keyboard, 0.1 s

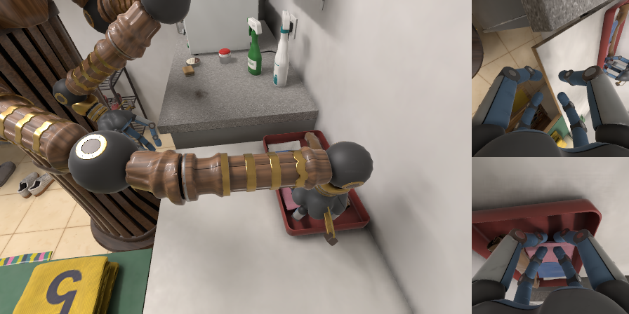R 178 570 328, 0 96 29, -70 -20 69, 25, tips 0 -22 179, 23 0 179, 0 23 179, -23 0 179. L -329 534 535, 65 74 -17, 69 -48 55, 53, tips 0 36 179, 36 0 179, 0 -37 179, -36 0 179. Base. Camera 1419, -4 74 68, 100 5 0

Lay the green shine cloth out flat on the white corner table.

R> s3 k1 x1 L> x1
